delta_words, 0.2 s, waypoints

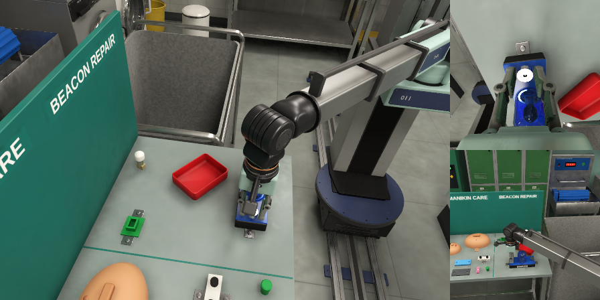R 96 598 459, 0 100 0, -97 0 23, 30. Camera 651, 4 68 74, 100 -6 0

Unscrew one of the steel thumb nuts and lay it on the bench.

R down 1 ccw 1 close 11
